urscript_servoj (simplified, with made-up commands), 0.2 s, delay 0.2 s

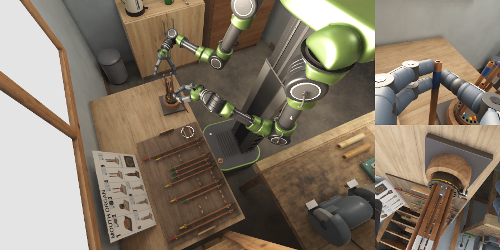R joints 49 6 92 72 -92 133, 464 -378 937, 18 66 -73, -90 -19 -39, 126, tips 0 -75 146, 12 74 147, -12 74 147. L joints -36 -17 127 45 -44 62, 451 -90 1076, 85 -41 -33, -41 -91 6, 3, tips 0 10 144, 12 -11 146, -12 -11 147. Torso joints 693. Base. Camera 559 502 1911, -12 -43 -90, -96 28 0
right: servoj([0.8476, 0.1053, 1.5982, 1.2541, -1.6033, 2.3298])
right: rq_move(0)
right: set_thumb([0.000, -0.075, 0.146])
right: set_index([0.012, 0.074, 0.147])
right: set_middle([-0.012, 0.074, 0.147])
left: servoj([-0.6365, -0.2999, 2.2174, 0.7900, -0.7656, 1.0906])
left: rq_move(248)
left: set_thumb([0.000, 0.010, 0.144])
left: set_index([0.012, -0.011, 0.146])
left: set_middle([-0.012, -0.011, 0.147])
set_torso([0.693])
set_base([0.000, 0.000, 0.0000])

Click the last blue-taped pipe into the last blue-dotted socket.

left: servoj([-0.8617, -0.2533, 2.0064, 1.0896, -0.4488, 0.5593])
left: rq_move(255)
left: set_thumb([0.000, -0.003, 0.139])
left: set_index([0.012, 0.002, 0.140])
left: set_middle([-0.012, 0.002, 0.141])
set_base([0.000, 0.000, 0.0001])
